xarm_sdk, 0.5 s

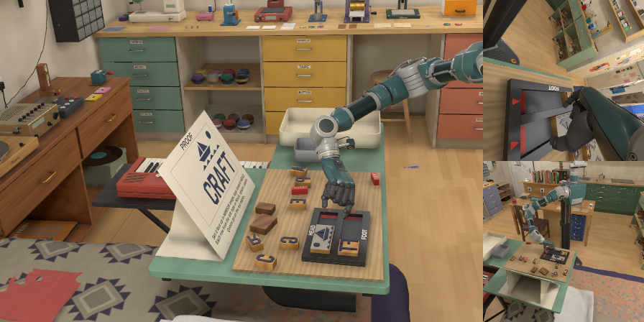R 358 -424 935, 36 4 -93, -3 100 3, 42, tips 15 8 124, 15 85 125, 6 44 74, -10 41 65, -22 39 59. Base. Camera 1283 646 1762, -46 -78 -43, -84 53 -6
arm.set_servo_cartesian([357.9, -424.0, 935.4, 178.3, 21.0, -179.0])
arm.set_gripper_position(370)
arm.move_thumb(15.1, 7.6, 124.0)
arm.move_index(15.1, 84.9, 125.4)
arm.move_middle(6.4, 43.9, 74.0)
arm.move_ring(-10.1, 40.7, 65.5)
arm.move_little(-21.9, 39.4, 58.9)
base.move(0.0, 0.0, 0.0)

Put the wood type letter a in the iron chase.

arm.set_servo_cartesian([318.1, -528.3, 934.8, 178.6, 8.0, -222.3])
arm.set_gripper_position(372)
arm.move_thumb(15.0, 7.5, 124.0)
arm.move_index(15.1, 84.6, 125.4)
arm.move_middle(6.4, 43.5, 73.7)
arm.move_ring(-10.1, 40.6, 65.2)
arm.move_little(-21.7, 39.5, 58.9)
base.move(-0.1, 0.1, 0.0)
